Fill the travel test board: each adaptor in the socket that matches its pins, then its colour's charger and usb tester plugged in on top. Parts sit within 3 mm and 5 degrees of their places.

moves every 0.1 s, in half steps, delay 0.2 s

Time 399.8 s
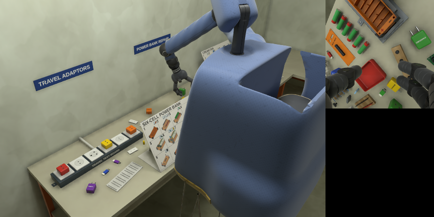C533 R546740692539592508409540486065t500455676i515543678m485543678e583593637

R612502554466436494500e554532504
R612502554466436494500e545536503
R612502554468438495500e540538503
R612502554469440498500e536540502
R610506553469442498500e538560502
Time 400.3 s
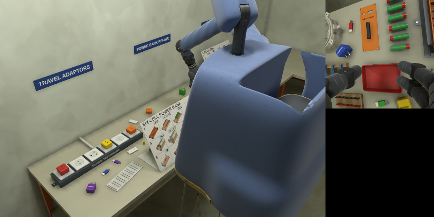C533 R576742707541591503437530428065t500455676i515543678m485543678e600599638

R612512554472444497500e541578501
R612520554475450499500
R610530553477454500500e506582501
R592536545482462499500e492590502
R576544533487472499500e478594501
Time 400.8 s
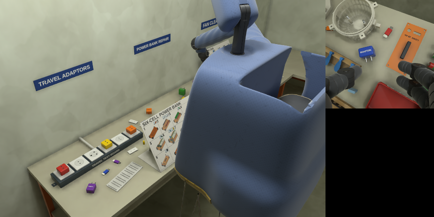C533 R602746721541591498475510404065t500455676i515543678m485543678e609614638

R543544518491482499500e467582497
R519538504497490498500e464564498
R502524497
R499512495502498501500
hold
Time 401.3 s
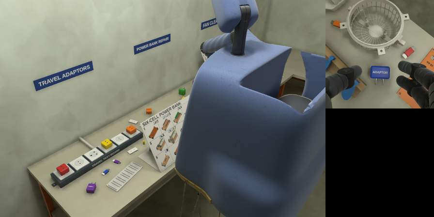C533 R616758729543590497493499400065t500455676i515543678m485543678e607628638

hold
R500496496
hold
hold
hold
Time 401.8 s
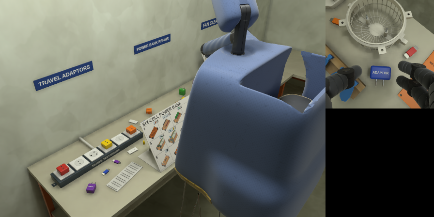C533 R616759729542591497494500400065t500455676i515543678m485543678e607629637

hold
R501514494
R501534491t500505500i500496500m500496500
R501544491501500498500t500502500i500498500m500498500
R500538493501500498500t500507499i500494499m500494499
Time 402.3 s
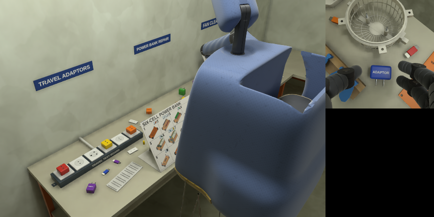C533 R616764728542591497493500400062t500457676i515542678m485542678e606632637

R500532493t500499500i500499500m500499500
R500528493
R501520494t500497501i500502501
R500514493m500501500
R501506494m500501500
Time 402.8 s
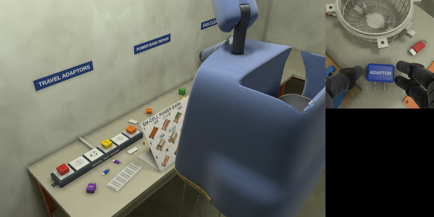C533 R616773728543590497493500400060t500457676i515540678m485540678e601640637

R501502494
R501498494
hold
hold
hold
hold
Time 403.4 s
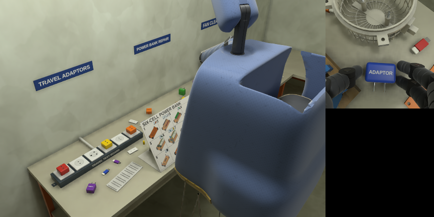C533 R616774728542591497494500400061t500457677i515541678m485541678e600641636

Rt500505500i500495500m500495500
hold
Rt500505500i500495500m500495500
Rt500505500i500494500m500495500
Rt500505500i500494500m500495500
Rt500505500i500494500m500495500
Rt500501500i500499500m500499500
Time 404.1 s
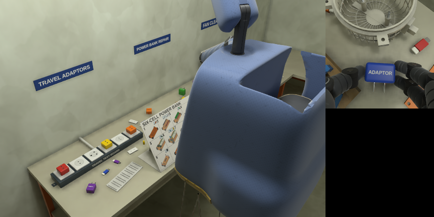C533 R616774728542590497494500400047t500464677i515533679m485534678e600641636

Rt500515496i500488497m500489497
Rt500530489i500477492m500478493
Rt500541482i500468488m500469489
hold
Ri500468489m500468489
Ri500468488
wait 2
R500472493
R496446491
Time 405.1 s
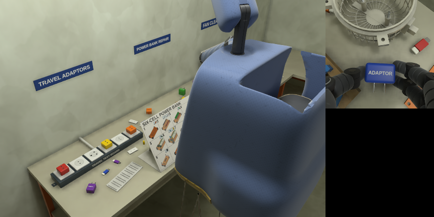C533 R616774728542591497494500400043t500467676i515532678m485532678e600641636

R482422480499496502500
R462410466499492502500
R440404451499488502500
R426408440498486503500
R412422432496486502500
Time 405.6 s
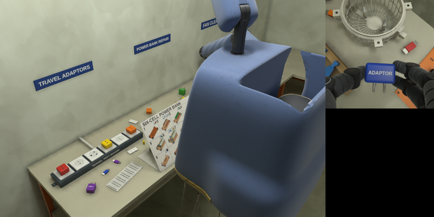C533 R608756722541591500499500400043t500467676i515532678m485532678e615623637

R403440429496484502500
R396460425496482502500
R395474422495482504500
R394484419495480504500
R391492417497478505500e471490506
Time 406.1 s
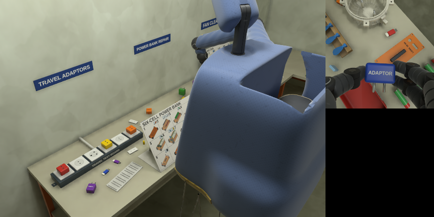C533 R586742706539592505514500401043t500467676i515532678m485532678e622612636

R391494417498478503500e463492508
R389496416498476503500e453494509
R391498417498476503500
R392498418498476503500
R392496418498476503500
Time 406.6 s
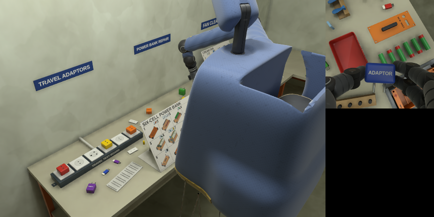C533 R558741685534593512534499406043t500467676i515532678m485532678e614610637

R391498417498474503500e428490509
R392498418499474502500e422484507
R392496418499474502500e418488505
R392496418499474502500e415502503
R392496418499472502500e403486499
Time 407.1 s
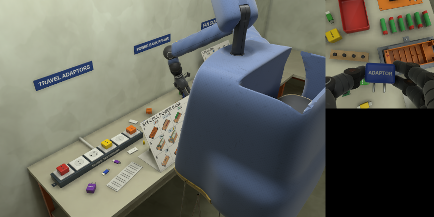C533 R530741664529594519555500416043t500467676i515532678m485532678e595607639

R396498420502474501500e390474494
R394496419502474501500e386480489
R394496419502474501500e399496487
R394498419502474501500e395504482
R394498419501476498500
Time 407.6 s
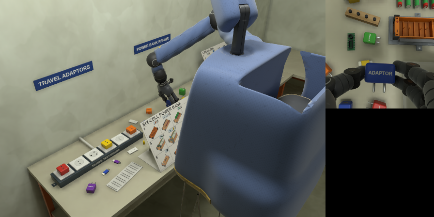C533 R502741643523594527573501432043t500467676i515532678m485532678e567602636

R394496419501476498500
R391498420503476499500
R391498420503476499500e392506462
R394498419503478499500e387510455
R396500420503480499500e392510451
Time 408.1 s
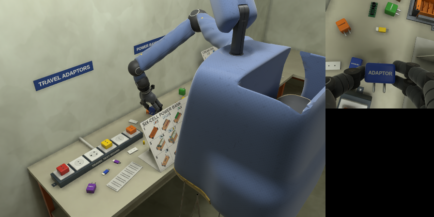C533 R473741623518593533587501450043t500467676i515532678m485532678e537603627

R394506419503482499500
R395514422503482499500
R395522422503482499500
R402532426503484499500e395530427
R414542433503488499500e396514420
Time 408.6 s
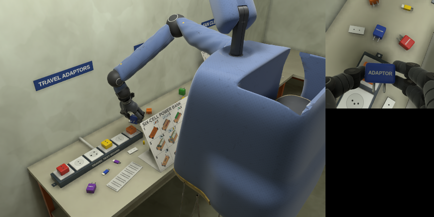C533 R446744602513592538594500466043t500467676i515532678m485532678e509608612

R434546450504490500500e419516432
R461546468502492501500e450530459
R489550484
R498532499
R503526499
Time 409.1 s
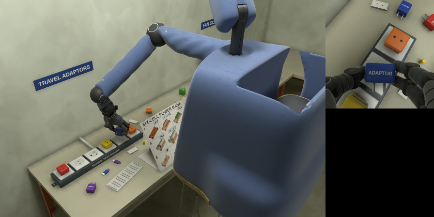C533 R428757589511590541597499475043t500467676i515532678m485532678e492613597

R499512497
R499506495
hold
hold
R501498498
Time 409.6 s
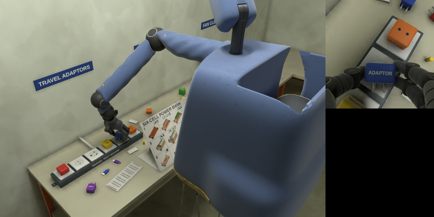C533 R428762589511591541597500475043t500467676i515532678m485532678e491617596

hold
hold
hold
hold
hold
